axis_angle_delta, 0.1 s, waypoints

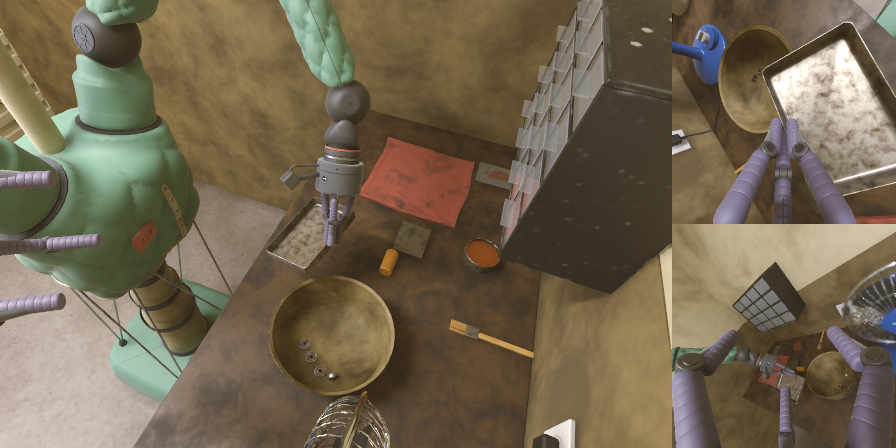R 438 -252 478, 83 55 -7, 54 -83 -12, 102. L 563 51 173, 12 -53 -84, -93 23 -28, 7. Camera 727 -358 767, -22 58 -78, 92 38 2

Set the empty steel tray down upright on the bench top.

right position: 0.0 0.0 0.0; rotation: -0.50 -0.79 -0.35 0.1
left position: -3.5 4.3 -4.2; rotation: -0.10 0.82 0.57 16.5; gripper: 0.0
